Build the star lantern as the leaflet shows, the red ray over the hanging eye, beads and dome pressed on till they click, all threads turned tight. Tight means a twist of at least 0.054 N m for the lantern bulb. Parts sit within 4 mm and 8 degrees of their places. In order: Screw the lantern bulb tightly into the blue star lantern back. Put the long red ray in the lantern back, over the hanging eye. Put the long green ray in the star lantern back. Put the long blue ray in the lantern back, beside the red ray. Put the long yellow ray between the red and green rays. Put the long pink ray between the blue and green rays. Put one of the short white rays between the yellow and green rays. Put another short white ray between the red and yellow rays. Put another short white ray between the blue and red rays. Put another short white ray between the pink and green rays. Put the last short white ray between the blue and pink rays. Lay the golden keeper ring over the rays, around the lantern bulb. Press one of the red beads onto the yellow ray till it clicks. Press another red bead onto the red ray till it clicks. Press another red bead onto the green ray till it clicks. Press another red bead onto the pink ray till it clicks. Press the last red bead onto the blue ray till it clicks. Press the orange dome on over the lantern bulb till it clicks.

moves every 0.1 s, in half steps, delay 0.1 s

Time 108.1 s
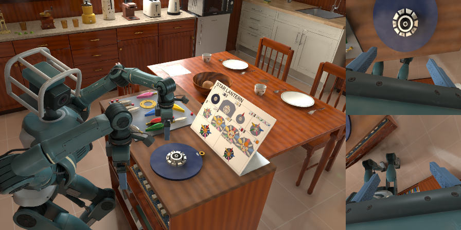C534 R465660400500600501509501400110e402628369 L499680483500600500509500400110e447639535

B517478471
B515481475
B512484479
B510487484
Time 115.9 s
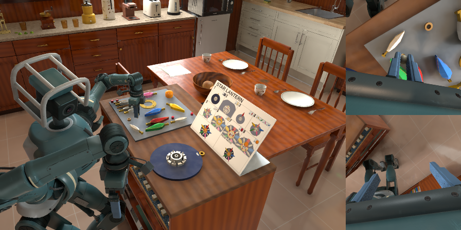C534 R466660380500600501499501400110e400628356 L460706552500600500508500600015e415677601

L565500421499432498500
L565500421499432498500
L565500421501434498500e590472452
L565500421501434498500
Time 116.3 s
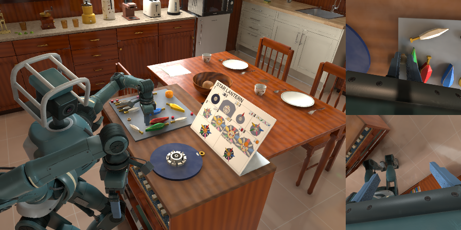C534 R466660380500600501499501400110e400628356 L475706534500600500457500590015e437672592

L565500421501432498500
L565500421499432498500
L565500421499434498500
L565500421500434500500
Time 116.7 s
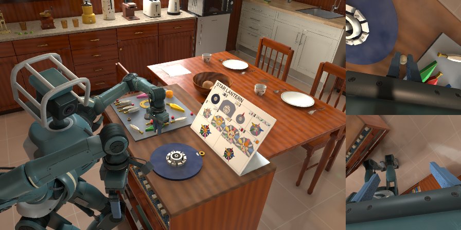C534 R466660380500600501499501400110e400628356 L490706516500600500418500558015e454668577

L565504422500432500500
L562506426499434498500
L555514436499444498500
L545522448501456498500
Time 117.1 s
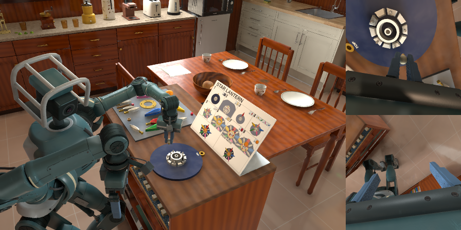C534 R466660380500600501499501400110e400628356 L503707499500600500401500511015e466666560

L530524465501468498500
L518518480499482498500
L508508492498492499500
L502502499
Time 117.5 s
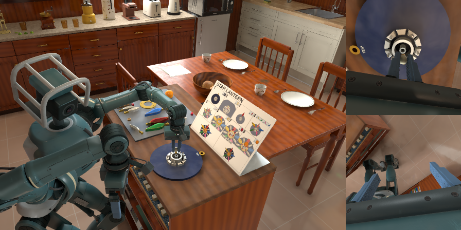C534 R466660380500600501499501400110e400628356 L509711492501600499400501491015e469667554

hold
hold
L500504500
L499510498
L499514498
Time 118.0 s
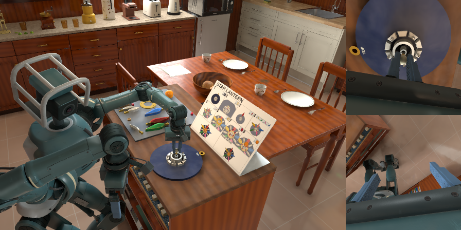C534 R466660380500600501499501400110e400628356 L510712491500600499400500490015e469667554

L501514498
L500514500499500498500
L500514500
L500510500
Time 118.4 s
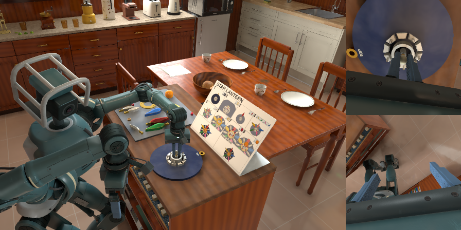C534 R466660380500600501499501400110e400628356 L509715491501600499400501490015e469669555

L500506500
L500506500
hold
hold
L500506500500536500500
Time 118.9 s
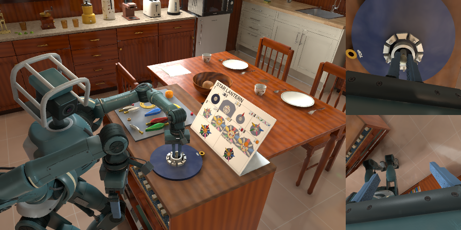C534 R466660380500600501499501400110e400628356 L509716491501600499400501490015e469669555

L498506499500572500500
L498506499500588500500e499502502
L500506500500598500500
L500506500500602500500
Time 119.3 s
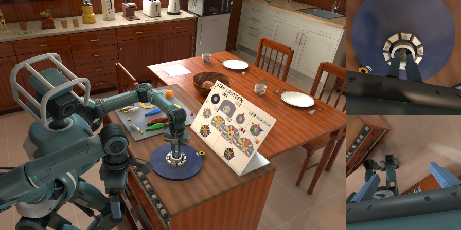C534 R466660380500600501499501400110e400628356 L509716491501600499414501551015e469669555

L500506500501602498500
L500506500499602498500
L500506500498602499500
L500506500500602500500
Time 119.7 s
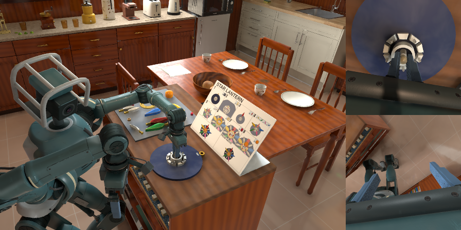C534 R466660380500600501499501400110e400628356 L509716492501600499474502597015e469671556

L500506500500602500500
L501506498500602500500
L501506498500604500500
L501506498500604500500
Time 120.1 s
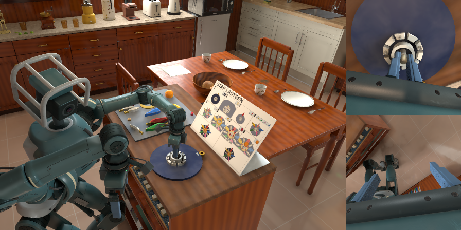C534 R466660380500600501499501400110e400628356 L509716492501600499550500587015e469673555

L501506498498602499500
L501506498499602502500
L501506498500602500500
L501506498500602500500
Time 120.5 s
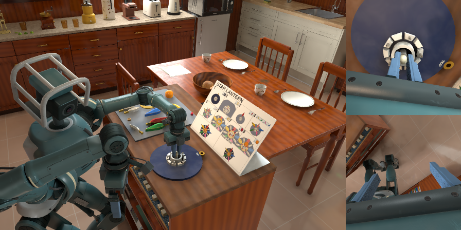C534 R466660380500600501499501400110e400628356 L509716492501600499596499528015e469674556

L501506498500604500500
L499506498500604500500e500498500
L499506498500602500500
L499506496500602500500
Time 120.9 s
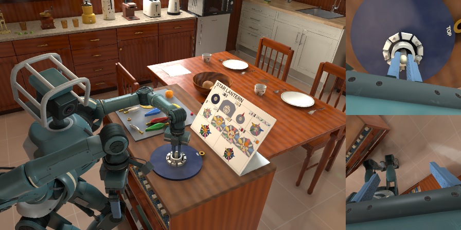C534 R466660380500600501499501400110e400628356 L510716492501600499588498452015e469674556

L499504498500604500500
L499504498500604500500
L499504498502602501500
L497504497502602501500
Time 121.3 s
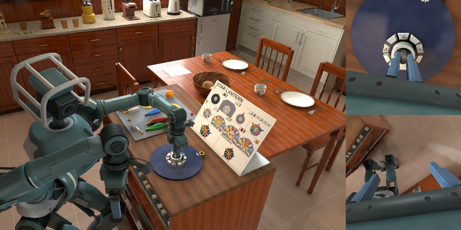C534 R466660380500600501499501400110e400628356 L510716492501600499529499404015e470675555

L497504497499602502500
L497504497499602502500
L497504497500602500500
L496504499500594500500
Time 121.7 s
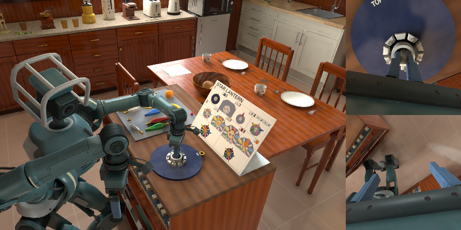C534 R466660380500600501499501400110e400628356 L510716491501600499454500411015e470676555

L498504499500580500500
L498504499502548501500
L498504499502518501500
L498504499499504502500
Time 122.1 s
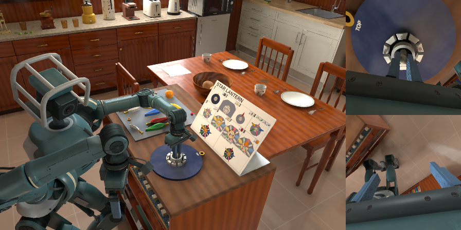C534 R466660380500600501499501400110e400628356 L510716491501600499424501435015e470676554

hold
L498504499500500500511
hold
hold
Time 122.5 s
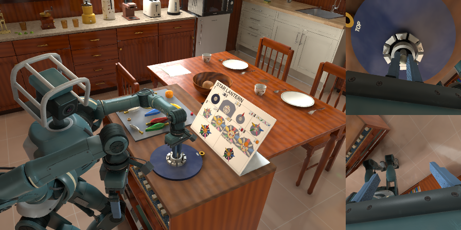C534 R466660380500600501499501400110e400628356 L510717491501600499424500435024e470677554

hold
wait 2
L499500502500464500500
L499500502500428500500
L500500500500410500500
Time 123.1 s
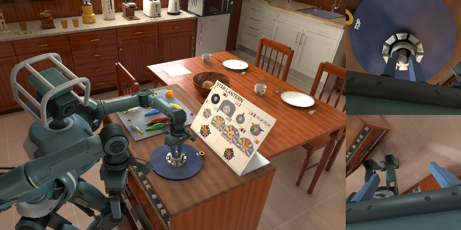C534 R466660380500600501499501400110e400628356 L509717491501600499438500422026e470677555

L502500501500400500500
L502498501498396501500
L500498500498396501500e496490505
L499500502500396500500
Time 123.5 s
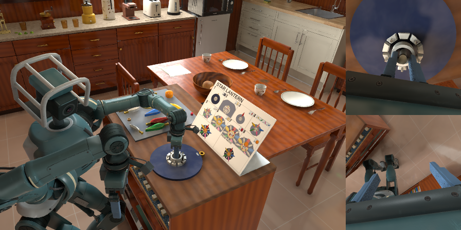C534 R466660380500600501499501400110e400628356 L510717491501600499509499400026e470675555

L500500500500396500500
L498500499500396500500
L498500499500396500500
L500500500500396500500
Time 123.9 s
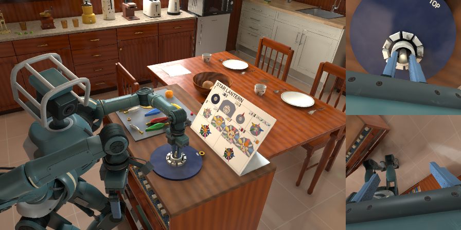C534 R466660380500600501499501400110e400628356 L509717492501600499578499437026e470675555

L500500500498396499500
L500498500498396499500
L499498502499396502500
L500500500499396502500
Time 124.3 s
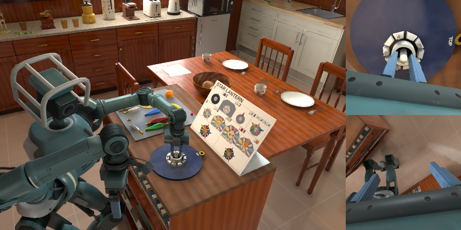C534 R466660380500600501499501400110e400628356 L509716492501600499599499513026e470674555

L499500498500398500500
L499500498500398500500e498488501
L500500500500396500500
L500498500500394500500
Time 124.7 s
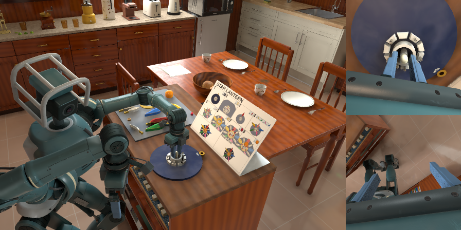C534 R466660380500600501499501400110e400628356 L509716491501600499561501580026e469672555

L500500500500396500500
L500500500500396500500
L500500500500396500500
L501498498500396500500
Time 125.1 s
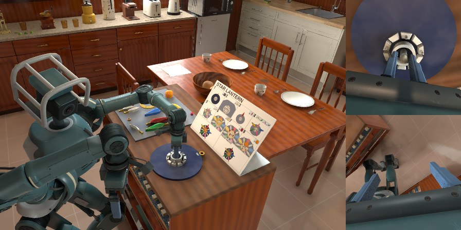C534 R466660380500600501499501400110e400628356 L509716491501600499484501599026e469671555

L501498498498396499500
L500500500498396499500
L500500500499396502500
L502500501499396502500
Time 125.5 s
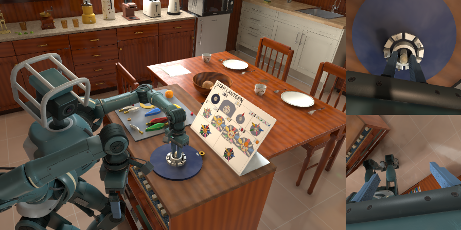C534 R466660380500600501499501400110e400628356 L509716491501600499418502557026e469670555

L502500501500398500500e498486499
L500500500500406500500
L500500500500420500500
L500500500500452500500
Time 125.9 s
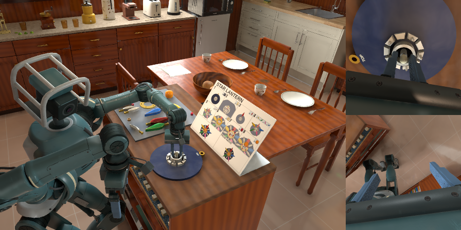C534 R466660380500600501499501400110e400628356 L509716491501600499401501487026e469668555

hold
L500500500500498500500
hold
L500500500500500500474
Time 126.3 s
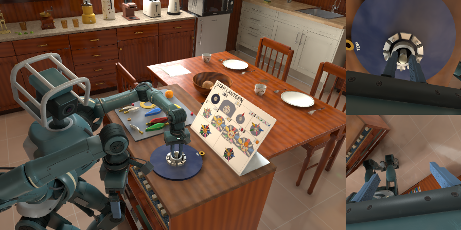C534 R466660380500600501499501400110e400628356 L510716491501600499404501473026e469668555

hold
hold
hold
hold
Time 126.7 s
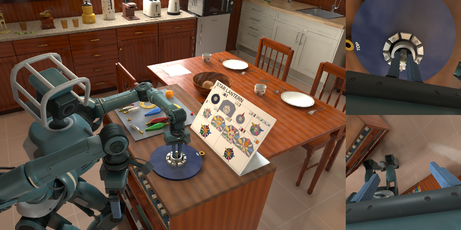C534 R466660380500600501499501400110e400628356 L510716491501600499404501473015e469668555

hold
L500500500500536500500
L500500500500572500500
L500500500500590500500
L500500500500600500500
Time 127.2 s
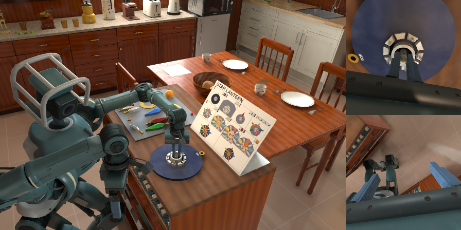C534 R466660380500600501499501400110e400628356 L509716491501600499402501518015e469669555

L500502500500604500500
L500502500501604498500
L500502500501604498500
L500502500500604500500
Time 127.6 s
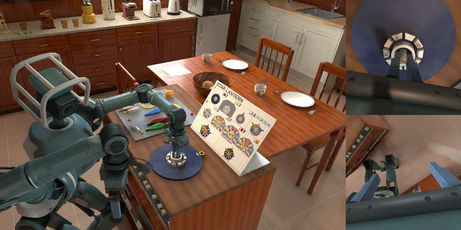C534 R466660380500600501499501400110e400628356 L509716491501600499445502583015e469671555

L502502501500604500500
L502502501501604498500
L502502499501604498500
L502502499501604498500
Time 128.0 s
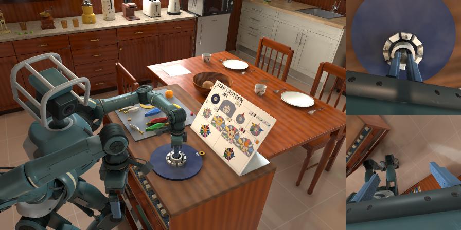C534 R466660380500600501499501400110e400628356 L509716492500600499521501598015e469672555

L502502499498604499500
L501502498498604499500
L501504498501604498500
L501504498501604498500
